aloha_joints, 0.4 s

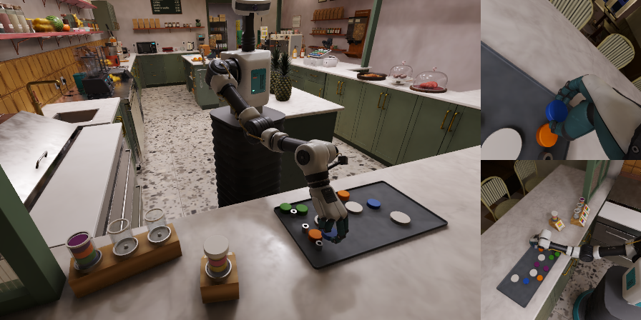R joints 54 -1 46 -11 -63 17, 706 -241 63, 1 0 -100, 97 -24 1, 36, tips 15 22 124, 24 73 126, 6 73 125, -10 40 60, -21 40 54. Torso joints 429. Base. Camera 984 -727 580, -73 49 -48, 57 82 -2
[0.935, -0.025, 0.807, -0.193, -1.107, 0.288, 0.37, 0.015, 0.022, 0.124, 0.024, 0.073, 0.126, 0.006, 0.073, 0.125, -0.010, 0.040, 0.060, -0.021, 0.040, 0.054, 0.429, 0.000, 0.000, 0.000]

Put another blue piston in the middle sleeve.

[0.802, 0.071, 1.220, -0.138, -1.398, 0.284, 0.22, 0.016, 0.042, 0.119, 0.022, 0.062, 0.124, 0.006, 0.062, 0.122, -0.010, 0.041, 0.057, -0.021, 0.041, 0.051, 0.429, 0.000, 0.000, 0.000]
